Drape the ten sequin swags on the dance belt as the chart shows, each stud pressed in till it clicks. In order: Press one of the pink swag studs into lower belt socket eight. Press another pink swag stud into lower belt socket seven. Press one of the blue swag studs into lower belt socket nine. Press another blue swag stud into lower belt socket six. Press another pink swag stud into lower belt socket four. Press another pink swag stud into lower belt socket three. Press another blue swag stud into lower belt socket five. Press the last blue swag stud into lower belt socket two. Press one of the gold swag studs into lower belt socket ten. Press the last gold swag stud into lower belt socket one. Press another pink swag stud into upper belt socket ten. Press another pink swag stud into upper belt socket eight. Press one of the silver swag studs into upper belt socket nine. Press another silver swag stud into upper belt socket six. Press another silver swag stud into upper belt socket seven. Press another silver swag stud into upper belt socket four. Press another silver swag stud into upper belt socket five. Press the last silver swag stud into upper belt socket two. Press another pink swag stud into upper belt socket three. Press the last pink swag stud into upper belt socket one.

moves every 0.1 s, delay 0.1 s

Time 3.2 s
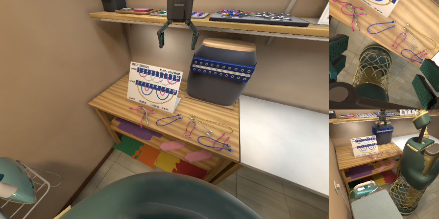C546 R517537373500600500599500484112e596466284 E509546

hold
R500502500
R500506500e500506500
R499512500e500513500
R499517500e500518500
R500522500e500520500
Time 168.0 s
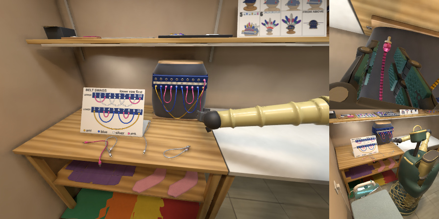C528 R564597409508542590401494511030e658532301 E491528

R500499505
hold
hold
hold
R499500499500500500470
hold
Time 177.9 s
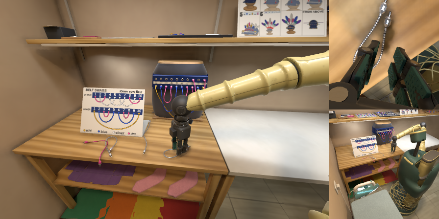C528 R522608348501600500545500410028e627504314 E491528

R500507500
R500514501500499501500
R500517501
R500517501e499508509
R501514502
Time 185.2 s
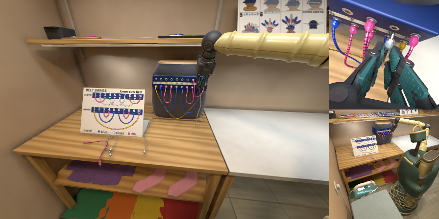C528 R557545412503589545600500492012e641509304 E491528

R500498503501500500500
hold
hold
hold
hold
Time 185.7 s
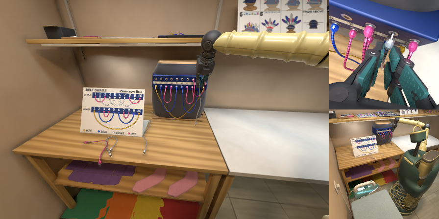C528 R557545414503589545600500493012e640509305 E491528

R499498501
hold
R499496501
R500494500
R499493500
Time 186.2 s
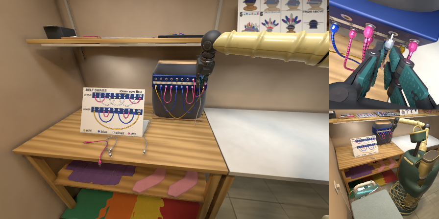C528 R557545414503589545600500492012e640508305 E491528

R499493501
hold
hold
R499499500501500500490
hold
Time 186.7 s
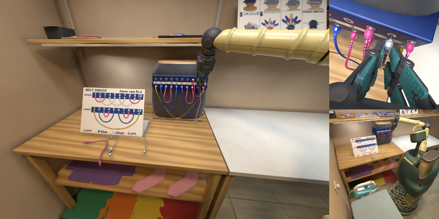C528 R557542414504589545600500492012e639507305 E491528

hold
hold
hold
hold
R499500501502500499500
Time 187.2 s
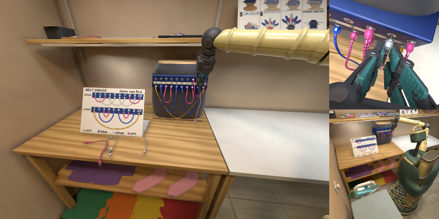C528 R557542414504589545600500492012e639507304 E491528

R499500501503501499500
R499501502503501500500
R499501503
R500500505
R500500506
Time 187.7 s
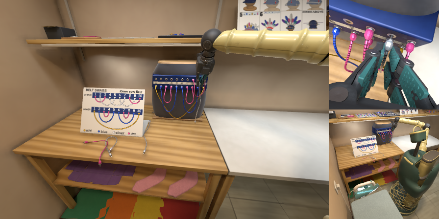C528 R557543414505588548600500491012e640507304 E491528

R500501506
R500501507
hold
hold
hold
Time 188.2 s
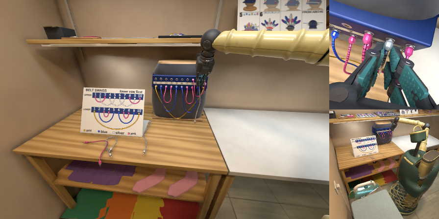C528 R557543416505588548600500491012e639507305 E491528

R500501503500500500510
R499500502
R499500499
hold
hold
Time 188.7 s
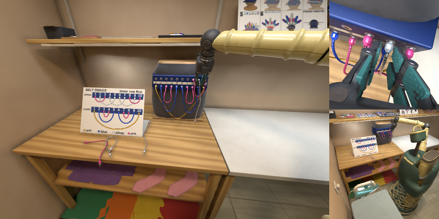C528 R557543416505588548600500491022e639507304 E491528

hold
hold
hold
hold
hold
R499493495e502500499
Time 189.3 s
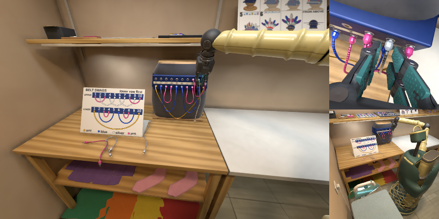C528 R557543416505588548600500491022e639507304 E491528

R498485487501499499500e503498494
R496479472503496497500e508496484
R495478458505491494508e514496476
R495488450508483487500e521501473
R495503450510476481500e524508474
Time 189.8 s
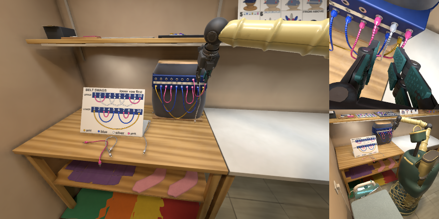C528 R555534401506584554600493501030e643506298 E491528

R496518463508471477500e521513482
R497526478505469474500e518522497
R498531490503469472500e515526507
R500534497502470472500e512521507
R500533499501470472500e509515503
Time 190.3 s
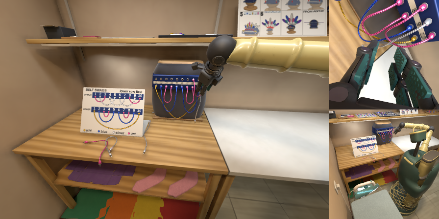C528 R554546387508573568570448548030e654515292 E491528

R500534499501470470500e506512502
R500535500502471469500e505510502
R500535501502472469500e504509503
R500535501501472469500
R500534500501472468500
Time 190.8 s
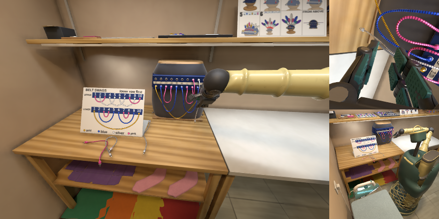C528 R554565387509566575497425566030e657522294 E491528

R500534500501473467500
R500534500502474466500e499502506
R499534500501474466500e497502507
R500535501501475466500e495499507
R501534505501477467500e491495510
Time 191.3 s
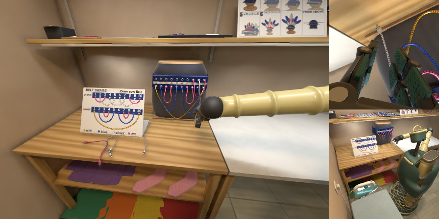C528 R554585387510559581425451544030e657523296 E491528

R501533510500479468500e488492513
R502528519500483474500
R503522526499487481500
R502514525499492488500
R501509519499495493500
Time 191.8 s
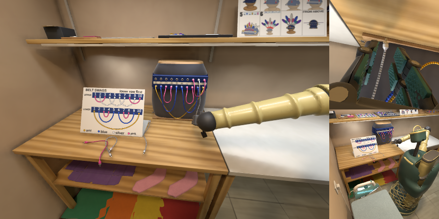C528 R555600397510554584401496514030e650520303 E491528

R501505511
R501500504500499499500
hold
R499499499
hold
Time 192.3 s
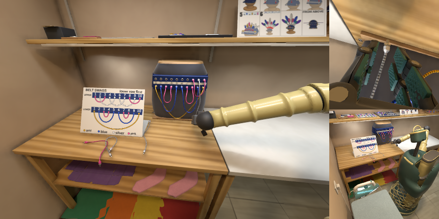C528 R556602401509554584401501511030e647518306 E491528

hold
R499500503503501498500e496502507
R498501507505501495500
R497503511505500494500
R498502512505500494500
R500500511504500497500
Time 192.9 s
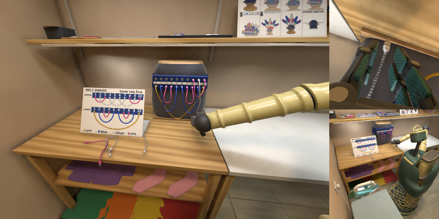C528 R555603404513549586401506512030e644518310 E491528

R501500509
hold
hold
R499499500500500499470
hold
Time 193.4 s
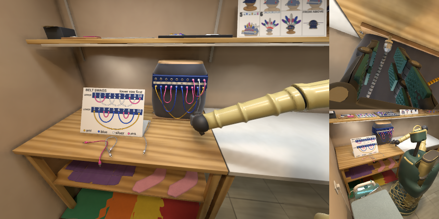C528 R556603408514545588401508512030e642518312 E491528

R500500500500500500500
hold
hold
R499499500
hold
hold
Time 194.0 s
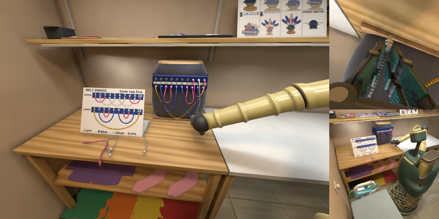C528 R556603408515545588401508512012e641518312 E491528

hold
R499496492e504501496
R497490483500501502500e507499491
R493480471498505510500e510496484
R489471465495510519500e512494480
R486467470492516527500e510495483
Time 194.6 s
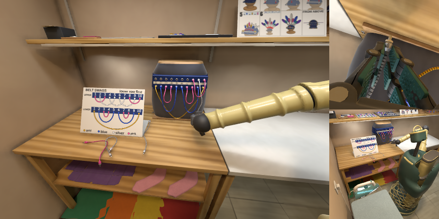C528 R554599400514547587401502515012e644517308 E491528

R485469481490521532500e506497489
R485471488490524534500e501497494
R484470489490526534500e499495496
R484470490491528532500e495492499
R485471493491530530500e493491501
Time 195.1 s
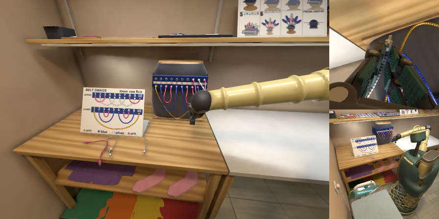C528 R546581389512568572429455554012e647515302 E491528

R486472497492531529500e491490502
R487474500494532528500e490490503
R489475504497534527500e489490504
R489476508498535526500e488490505
R490478512499535525500e487490505
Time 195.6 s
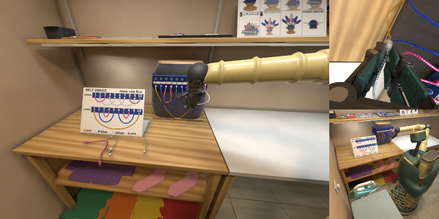C528 R540566388509581557503442582012e642509303 E491528

R491479513501536524500e486489504
R492478513501536523500e486489504
R492478514501536523500e486489504
R491479514501536522500e485488504
R491479514501537522500e484488503
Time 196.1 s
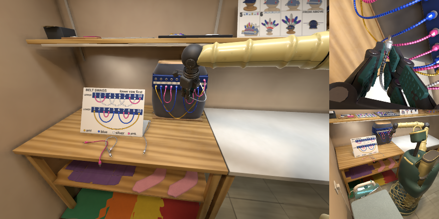C528 R535554395507585552575461553012e634503306 E491528

R492479514501537522500e484488503
R493480516501534520500e484489503
R495485521501526515500e484493506
R498490526500517510500e486497510
R500495526500508505500e489500510
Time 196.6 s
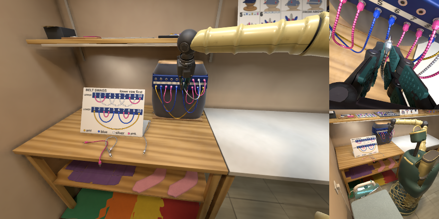C528 R531544405507587548600496494012e625497308 E491528

R502498520e493501508
R501499511e497502504
R500500503501500500500e499500502
hold
hold
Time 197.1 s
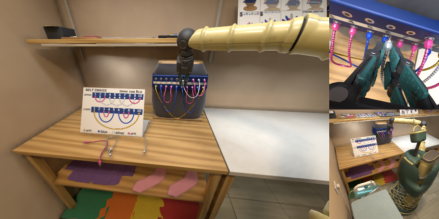C528 R532543413506588547599500487012e622498312 E491528

hold
hold
R498498502500501500500
R497496505
R497497506
R499498505
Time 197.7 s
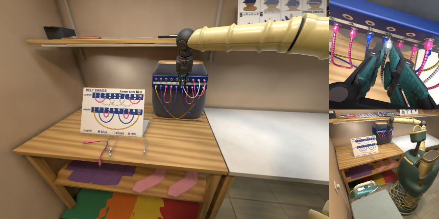C528 R531542414507588547599500486012e621497312 E491528

R500499503
hold
hold
hold
R500500501
R500500503
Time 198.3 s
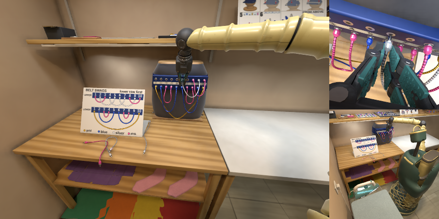C528 R531542416507588548599500486012e620497313 E491528

R500501504
R500501505
R500501506
R500501506
R500501507
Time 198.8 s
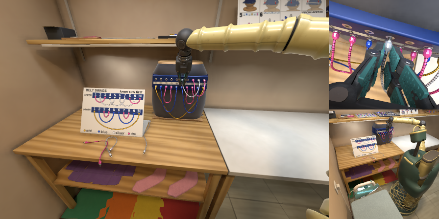C528 R531542418507588547599500486012e619497314 E491528

R500501508
hold
R500501504501500500500
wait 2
R500501503501500500510
R500501502
